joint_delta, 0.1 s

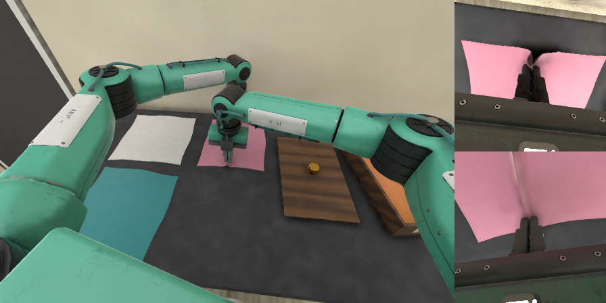R joints 88 -7 -96 73 -90 84 -111, 552 179 23, 0 1 -100, 19 -98 -1, 2. L joints 89 28 -96 65 92 -83 48, 744 219 23, 1 0 -100, 18 -98 0, 2. Torso joints 526. Base. Head 20 46. Camera 133 30 518, 65 24 -72, 34 -94 0

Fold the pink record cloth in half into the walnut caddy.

R514502511504511512501498 L512503507506503485502501 B500500500
